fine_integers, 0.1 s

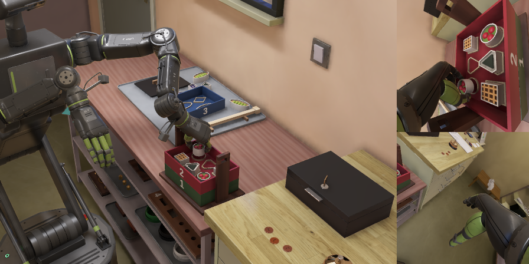R 559 -29 274, 0 0 -100, 100 0 0, 96, tips 15 -12 123, 21 106 124, 4 106 125, -13 107 122, -28 104 102. L 541 359 107, -30 29 -91, -82 -56 8, 23, tips 14 -21 125, 15 -72 125, 6 -45 63, -10 -43 56, -22 -42 51. Base. Camera 1657 -608 1108, -64 55 -54, 65 76 0
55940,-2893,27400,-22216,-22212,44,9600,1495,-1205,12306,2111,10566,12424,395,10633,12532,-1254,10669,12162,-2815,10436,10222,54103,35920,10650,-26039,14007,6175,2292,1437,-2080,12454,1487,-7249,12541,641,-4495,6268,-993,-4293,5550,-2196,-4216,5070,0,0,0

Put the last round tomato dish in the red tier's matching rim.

55945,-2904,27397,-22211,-22206,52,9600,1492,-1200,12307,2112,10562,12425,393,10631,12533,-1256,10666,12164,-2816,10434,10224,54183,35913,9959,-25989,13983,6320,736,1540,-3529,12130,1661,-5781,12244,641,-4497,6259,-1003,-4316,5519,-2159,-4216,5071,9,0,-2
